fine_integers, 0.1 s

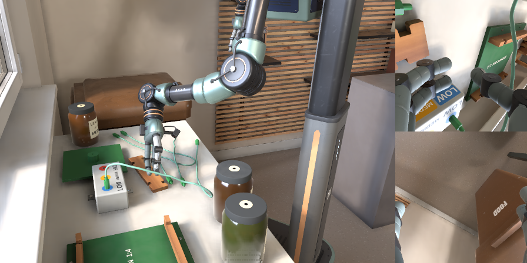R 428 -365 255, 0 0 -100, 0 100 0, 126, tips 0 -75 146, 12 74 147, -12 74 147. L 220 548 81, -46 57 -68, -62 33 71, 21, tips 0 20 146, 12 -19 146, -12 -18 146. Base. Camera -359 1209 604, 50 -76 -42, -84 -55 1
42792,-36544,25461,9,-31394,-19,12610,0,-7489,14559,1151,7363,14674,-1152,7363,14674,21979,54849,8123,12673,-24280,-11764,2111,0,1965,14556,1152,-1865,14637,-1152,-1849,14650,0,0,0

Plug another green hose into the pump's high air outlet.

42794,-36565,25443,9,-31406,-18,12610,0,-7487,14560,1151,7360,14675,-1152,7360,14675,21981,53933,7498,16156,-23510,-10460,2083,0,1997,14543,1152,-1873,14632,-1151,-1858,14644,-4,-1,0
